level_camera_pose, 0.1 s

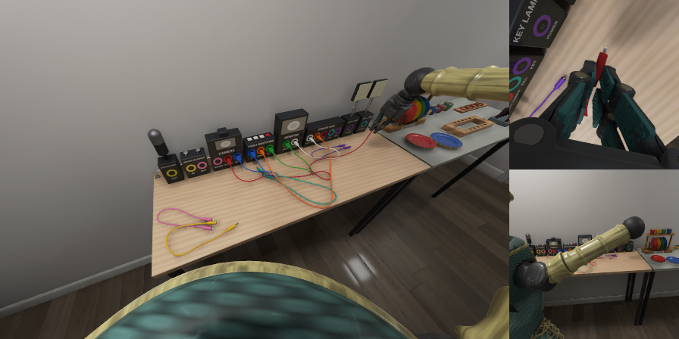R 578 434 704, -4 96 27, 64 23 -73, 9. Base. Head 5 46. Camera 1415, 0 72 70, 100 0 0
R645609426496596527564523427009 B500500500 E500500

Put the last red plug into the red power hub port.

R634604425473590534573542447000
